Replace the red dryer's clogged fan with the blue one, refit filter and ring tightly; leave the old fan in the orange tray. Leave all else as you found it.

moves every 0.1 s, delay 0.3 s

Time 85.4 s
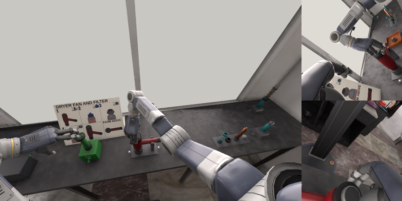C543 R475653335500600499485499401054t515511624i524581626m506580625r490541566l479539559e520604302 L406617307517593533422533446096t515512623i524395625m506394625r490459566l479461560e416629242

R501499499500505500500t503537490i498480497m500480495
R501499499500514500500t502530493i498484498m500484497r500500497l501501498
R501499499501528500500t501523496i498489499m500488498l500500498
R501499498501542500500t501517497i499492499m501491498r500501497l500500498
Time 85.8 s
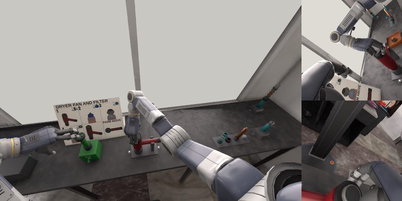C543 R475654335500600500485500401051t515515624i524581625m505581625r490540562l479539556e520604302 L406617307517593533422533446096t515512623i524395625m506394625r490459566l479461560e416629242

R501500498500551500500t501513499i499493500m501493499l500500498
R501500499500553501500t501511499i499495500m501494499r500501498l500501498
R501500499500553500500t501516498i499493500m500492499r499501499
R501500499500554500500t502526495i499489498m500488497r499501499
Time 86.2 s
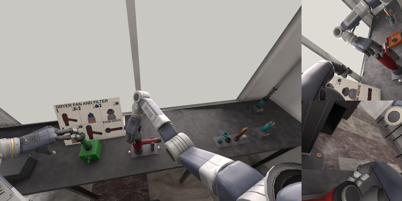C543 R475654335500600500448500415052t515514625i524581625m506581625r490541559l479540553e525612297 L406617306517593533422533446096t515512623i524395625m506394625r490459566l479461560e416629242

R501500499500554500500t503535491i498483497m500483495l500501500
R501500499500553500500t503536490i498483497m500482495r500501499
R500499499500553500500t503535491m500483496
R500499499500554500500t503532492i498484498m500484496
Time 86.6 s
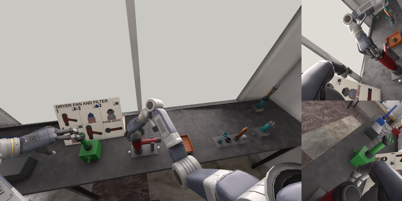C543 R474654335500600500402500479052t515513625i524581626m506581625r490542557l478541551e532626280 L405617307517593533422533446096t515512623i524395625m506394625r490459566l479461560e416629242

R500500499500553500500t503529493i498486498m500485496
R500500499500551499500t503524495i498488499m500488497
R500499499500551499500t502519497i498491499m500490498l500500499
R500500499500553499500t502517497i498492499m500491498
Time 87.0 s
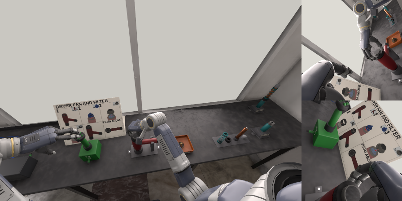C543 R475654335500600499417500556051t515514624i524581625m506580625r490543556l478542551e536633264 L405617307517593533422533446096t515512623i524395625m506394625r490459566l479461560e416629242

R500500499500554499500e473494508
R500500499500554499500t501519497i499491499
R500499499500554499500t501526495i499487498m500487497
R500499499499554499500t502532493i498484498m500485496
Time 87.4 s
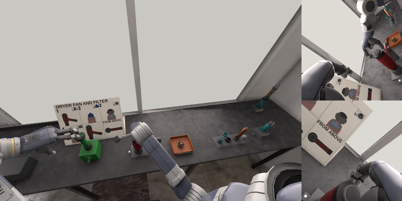C543 R475654336499600499480500598052t516514624i524581625m506581625r490543556l478542551e534633260 L405617307517593533422533446096t515512623i524395625m506394625r490459566l479461560e416629242

R500499499499554499500m500484496
R501499498499554499500i498485498
R501499498499547499500t501518497i499492499m500492498
R501499498499534499500t500502500i500499500m500499500
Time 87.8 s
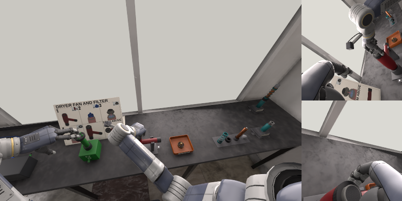C543 R475654336499600500557501582051t515514624i524581625m506580625r490543556l478542550e519627266 L405617307517593533422533446096t515512623i524395625m506394625r490459566l479461560e416629243

R501499498500521500500t500499500i500501500m500501500
Rt500498500i500503500m500502500
R502499499500502500500t500497500i500504500m500504500
R501499499t500493500i500507500m500507500r500499502l500499501
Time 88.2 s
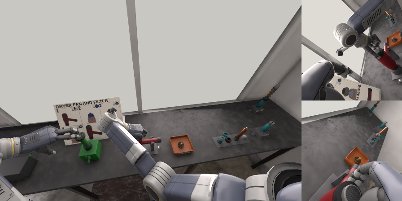C543 R475654335500600500596500528053t515513624i524581625m506581625r490543556l478542550e504616273 L406617307517593533422533446096t515512623i524395625m506394625r490459566l479461560e416629242

Ri500504500m500505500r500499504l500499503
Rt500497500l501498506
Rr500499506l501499504
R501499499500493501500
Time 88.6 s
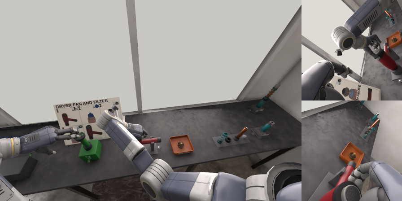C543 R475654335500600500598500520062t515508624i524586625m506586625r490542556l478542551e502614275 L406617307517593533422533446096t515512623i524395625m506394625r490459566l479461560e416629242

R502499499500483501500r500499505l500500502
R502500499500469500500r500500502
R501500499500456500500r500500502
R501500499500449500500l501500502
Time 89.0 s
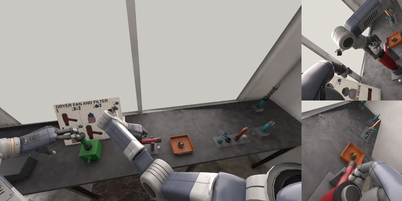C543 R475654335500600500597500524068t515505624i524588625m506588625r490541563l478540556e503615274 L406617307517593533422533446096t515512623i524395625m506394625r490459566l479461560e416629242

R502499499501447500500
R501499499501446500500
R501500499500446500500
R501500499500447500500
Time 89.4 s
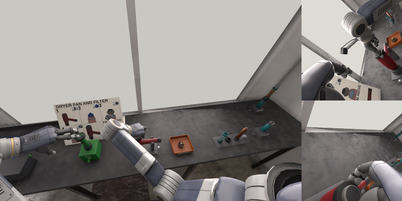C543 R475654335500600499567501574068t515505624i524588625m506588625r490541566l478540558e516625268 L406617307517593533422533446096t515512623i524395625m506394625r490459566l479461560e416629242

R501500499500447500500l500499501
R501500499500447501500
R502500500500448501500
R502499501500449501500
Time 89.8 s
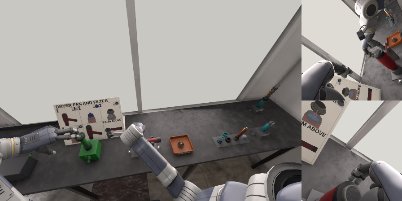C543 R475654335500600499492501600068t515505624i524588625m506588625r490541566l479540559e531632261 L405617307517593533422533446096t515512623i524395625m506394625r490459566l479461560e416629243

R501500500500448501500
R501500500500446501500
R501499500499446500500e487486537
R501499500499446500500
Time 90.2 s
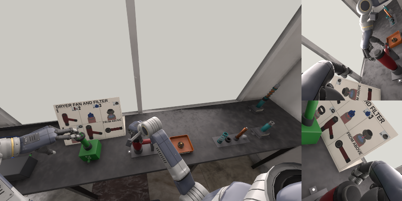C543 R475654335501600500424501565068t515505624i524588625m506588625r490541566l478539560e536633262 L405617307517593533422533446096t515512623i524395625m506394625r490459566l479461560e415629243

R501499499499446501500
R502499500499446501500
R501498500500446500500
R501498499500447500500
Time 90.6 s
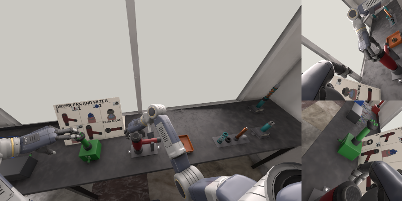C543 R474654335501600501400501490068t515505624i524588625m506588625r490541566l478539560e532628277 L405617307517593533422533446096t515512623i524395625m506394625r490459566l479461560e416629242

R501499499500447500500t500501500i500499500m500499500
R502499499500455500500t500509500i500490500m500491500
R502499499500468500500t500506500i499497500m500497500l500500499
R502499499500482500500t501521498i499490500m500491499r500500498l501501498
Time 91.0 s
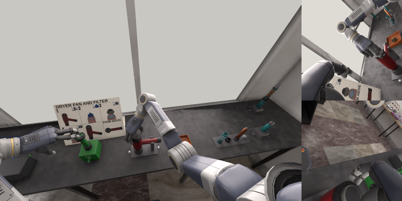C543 R474654335500600500438500421068t515505624i524588625m506588625r490541566l478539560e526615295 L405617307517593533422533446096t515512623i524395625m506394625r490459566l479461560e416629242

Rt500499500i500499500m500495500r500499500l501500500
Rt500501500m500499500r500500501
R501499499t501520497i499490499m500491498r500500499l500500499
Rt503539490i499482497m500484496r500500497l500500497
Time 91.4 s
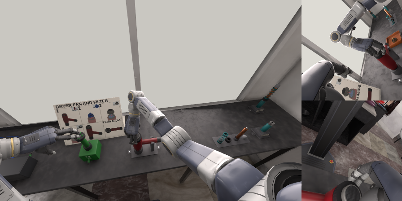C543 R475654335500600500484500401054t515513624i523583625m506582625r490540565l479539559e520604302 L406617307517593533422533446096t515512623i524395625m506394625r490459566l479461560e416629242

R501499499500506500500t504545485i498477496m500479494r500500497
R501499499500515500500t504543486r500500497l501501497
R501499499500529500500i497476496m500478494r500500497
R501499498500543500500t503537489i498479496m500481495r500500497l501501498
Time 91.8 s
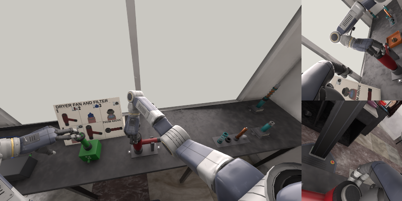C543 R475654335500600500485500401052t515515624i524582625m506581625r490540564l479539558e520604302 L406617307517593533422533446096t515512623i524395625m506394625r490459566l479461560e416629242

R502500498500551501500t502529493i498483498m500485497r500500497l500500498
R502500499500553501500t502522496i498488499m500489498l500500498
R501500499500553500500t502516497i498491499m500492498r500501497l500500498
R501500499500552500500t501512498i498492499m500493499l500501498
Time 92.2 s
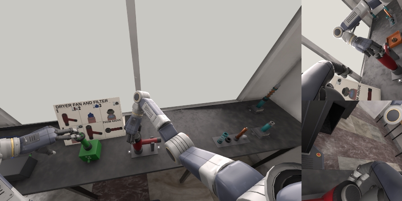C543 R475654335501600500446500416051t515515624i524581625m506581625r490540561l479540555e525612297 L406617306517593533422533446096t515512623i524395625m506394625r490459566l479461560e416629242

R501500499500552500500t501510499i499493500m501494499
R501500499500553500500t502517498i499491499m500492499r499501499l500501499
R501500499500553500500t503527495i499486499m500488498r499502500l500501500
R501500498500553500500t504537490i498481497m500483496
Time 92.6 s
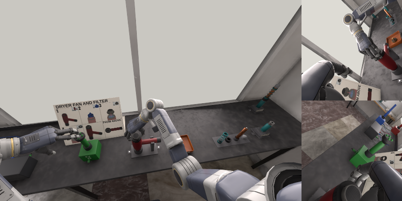C543 R475654335500600500402500479052t515514624i524582625m506581625r490541557l479540552e532626280 L405617307517593533422533446096t515512623i524395625m506394625r490459566l479461560e416629242

R501500498500552500500t504537490r500501499
R500500498500552500500t503536491
R500500499500553499500t503533492i498482497
R500500499500553499500t503530493i498484497m500485496
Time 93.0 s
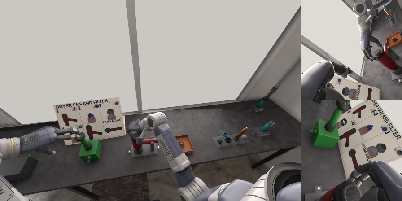C543 R475654336500600500417500555051t515514624i524581625m506580625r490542557l478542551e536633264 L405617307517593533422533446096t515512623i524395625m506394625r490459566l479461560e416629242

R500500499500553499500t503525495i498487498m500488497l500500499e474494508
R500500499500553500500t502521496i498489499m500490498
R500500499500549500500t502519497i498490499m500492498
R500499499499543499500t502518497i498491499r500501500
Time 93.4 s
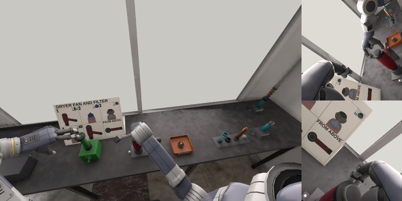C543 R475654335500600500480500598051t515514624i525581625m506580625r490543556l478542551e534633260 L405617307517593533422533446096t515512623i524395625m506394625r490459566l479461560e416629243

R500499499499535499500t502519497i498490499
R501499498499528499500t503525496i498487499m500489498
R501499498500523499500t504530494i498484498m500486497
R501499498500519499500t505532493i498483498m500485497
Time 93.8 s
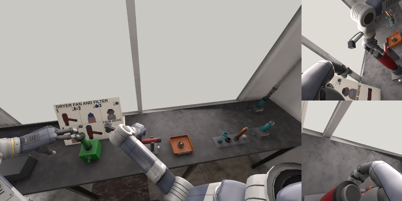C543 R475654336499600500550500587052t515514624i524581625m506580625r490543556l478542550e521628265 L405617307517593533422533446096t515512623i524395625m506394625r490459566l479461560e416629243

R501499499500514500500m500484496
R502499499500508500500
R501499499499505500500
R501499499499504500500t507529494i498485498m499486497
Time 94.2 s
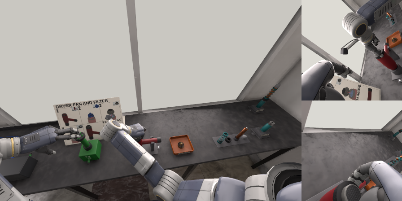C543 R475654335500600500577500563052t513514624i524581625m506581625r490543556l478542550e512623269 L406617307517593533422533446096t515512623i524395625m506394625r490459566l479461560e416629242

R501499499500504500500t508527495i498486498m499487497
R502499498500505500500t508525495i498487498m499488497
R501499498500505500500i498488498
R501499499500505500500t507524496m499489498
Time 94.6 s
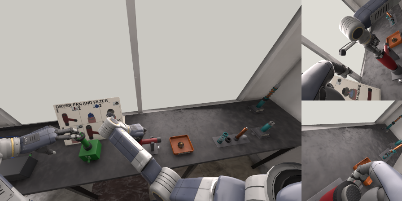C543 R475654335500600500583500556051t513514624i524581626m507581625r490543556l478542550e510622270 L406617307517593533422533446096t515512623i524395625m506394625r490459566l479461560e416629242

R501499499500504500500
R502499499500504500500t506525495i498487498m500488497
R502499499500505500500
R501499499500499500500
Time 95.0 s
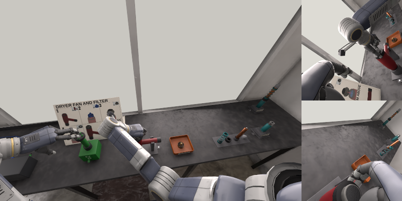C543 R475654335500600500586500551052t515514624i524581625m506581625r490543556l478542550e509621271 L406617307517593533422533446096t515512623i524395625m506394625r490459566l479461560e416629242

Rt508525495
hold
hold
hold
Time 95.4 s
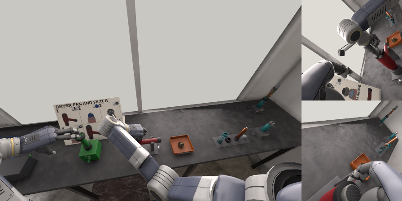C543 R475654335500600499587500550052t514514624i524581625m507581625r490543556l478542550e509620271 L406617307517593533422533446096t515512623i524395625m506394625r490459566l479461560e416629242

Rt505515498i498492499m499493498
Rt501503500i500499500m500499500
Rt500499500i500501500m500501500
Rt500498500i500502500m500502500
Rt501497500i500503500m500503500
Rt501493500i500506500m500506500r500499501l500499501
Rt501493500r500500503l501497503
Rt500496500i499502500r500499504l500499504
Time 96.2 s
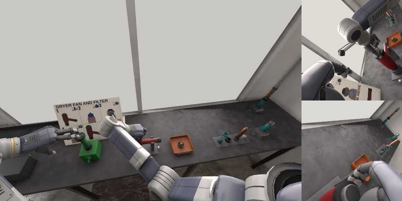C543 R475654335500600500586500550057t514511624i524583625m507583625r490543556l478542550e509620271 L406617307517593533422533446096t515512623i524395625m506394625r490459566l479461560e416629242

Rr500497505l501499503
Rr500498506l501500505
R501496499t500494500i500507500m500507500
R501487499t500486499i500515500m500515500r500500502l500500504
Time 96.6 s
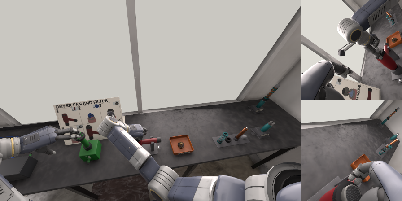C543 R475654335500600500587500550068t515505624i524588625m507588625r490542559l478540554e509620271 L406617307517593533422533446096t515512623i524395625m506394625r490459566l479461560e416629242

R503476499t500484499m500516500r500500502
R505466498i500508499e490495496
R512464495502495500500i500503499e489499482
R523470489506484499500e505513469
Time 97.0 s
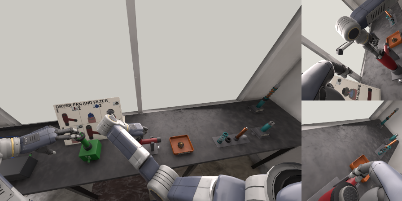C543 R475650335500600500587500550090t515495624i524601626m507599626r490540565l479539559e508620271 L406617307517593533422533446096t515512623i524395625m506394625r490459566l479461560e416629242

R535477486509476498500e527525465
R543481485510473497500e544529470
R545483485510473497500
R544485485510472497500
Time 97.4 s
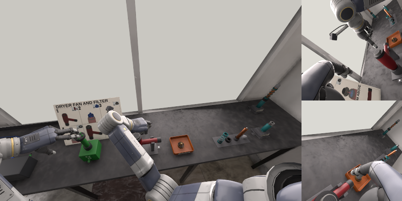C543 R482637333500600505578497563096t515488623i524604625m507606625r490540566l478539560e507621264 L406617307517593533422533446096t515512623i524395625m506394625r490459566l479461560e416629242

R542485485510473497500
R539485485510475498500
R534486487508479499500
R527489490506485499500
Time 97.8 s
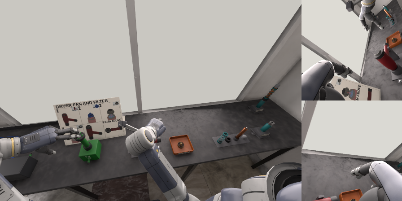C543 R500629327499598520545483587096t515488623i524604625m507606625r490540566l478539560e529633253 L405617307517593533422533446096t515512623i524395625m506394625r490459566l479461560e416629243

R517493494504490499500
R508497497
hold
R500500499500500500500
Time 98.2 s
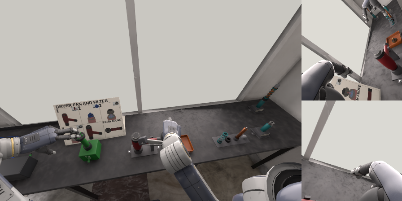C543 R513624323494595530519472594096t515488623i524604625m507606625r490540566l478539560e553635243 L405617307517593533422533446096t515512623i524395625m506394625r490459566l479461560e415629243

hold
R501500499
hold
hold
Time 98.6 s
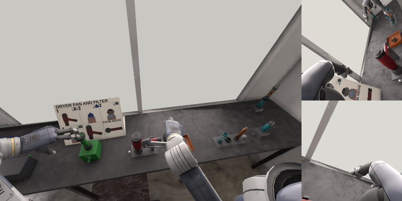C543 R514624323493595530516471594096t515488623i524604625m507606625r490540566l478539560e556634241 L405617307517593533422533446096t515512623i524395625m506394625r490459566l479461560e416629243

hold
hold
hold
hold
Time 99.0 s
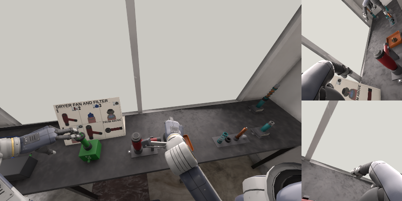C543 R514624323493595530516471594096t515488623i524604625m507606625r490540566l478539560e556634241 L405617307517593533422533446096t515512623i524395625m506394625r490459566l479461560e415629243

hold
hold
hold
hold
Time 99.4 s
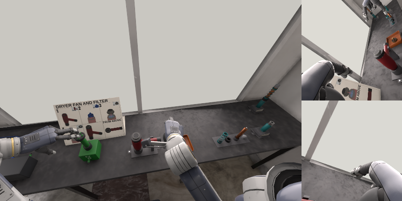C543 R514624323493595530517471594096t515488623i524604625m507606625r490540566l478539560e556634241 L405617307517593533422533446096t515512623i524395625m506394625r490459566l479461560e415629243

done
